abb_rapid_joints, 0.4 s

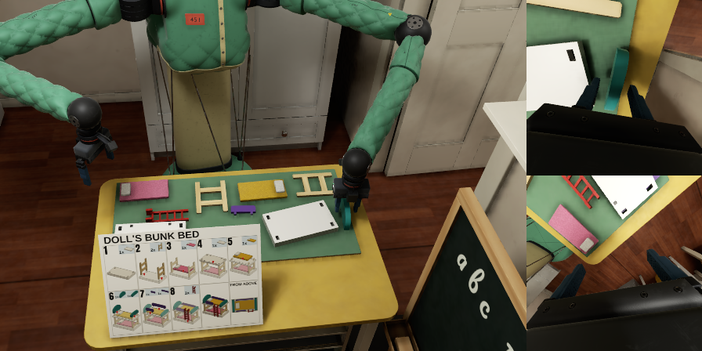R joints 71 74 -73 121 -95 91 -8, 630 -424 232, 0 0 -100, 81 -59 0, 110. L joints 90 49 -114 94 -92 66 -148, 803 328 53, 0 1 -100, 24 97 0, 50. Torso joints 715. Base. Camera 1832 -283 1360, -67 21 -71, 26 97 4
T_ROB_R: MoveAbsJ [70.8,74.4,-72.7,120.8,-95.4,91.2,-8.2], vmax, fine, tool0;
T_ROB_R: g_MoveTo 110.0;
T_ROB_L: MoveAbsJ [90.1,49.1,-114.0,94.5,-92.3,66.2,-148.2], vmax, fine, tool0;
T_ROB_L: g_MoveTo 50.5;
Set_torso [715.0];
Set_base [0.0,0.0,0.0];

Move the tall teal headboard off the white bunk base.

T_ROB_L: MoveAbsJ [90.1,49.0,-114.0,94.5,-92.3,66.3,-148.2], vmax, fine, tool0;
T_ROB_L: g_MoveTo 14.4;
